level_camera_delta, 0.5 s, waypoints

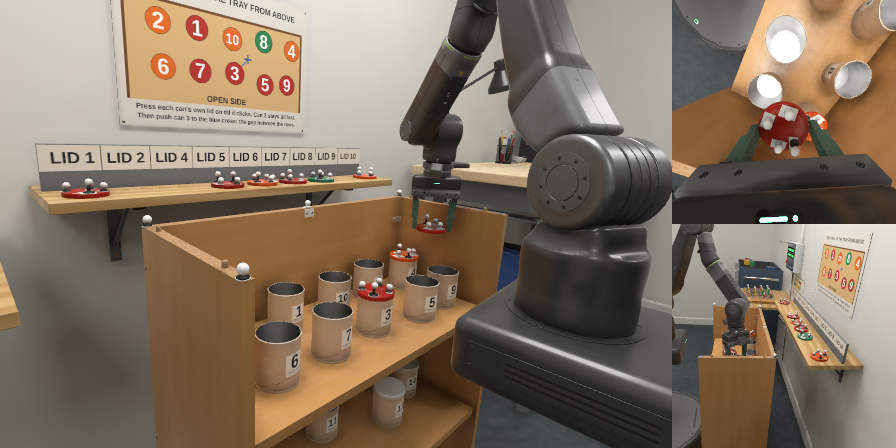R 243 203 929, 1 100 6, -98 0 20, 70. Base. Camera 390, 1 22 98, 100 -4 0

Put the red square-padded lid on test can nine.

R529542465500500500497 B500500500
